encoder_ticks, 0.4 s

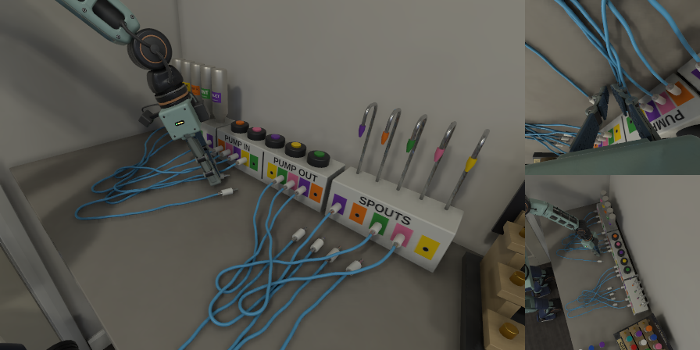R joints -50 40 -50 112 28 28 27, 550 18 897, 28 -24 -93, 64 77 -1, 19. Torso joints 335. Base. Camera 220 -419 1227, 65 56 -52, 68 -74 6
1477,2500,1475,3324,2367,2369,2359,19,335,0,0,2048

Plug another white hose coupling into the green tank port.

1446,2435,1438,3352,2323,2385,2337,22,335,0,0,2048
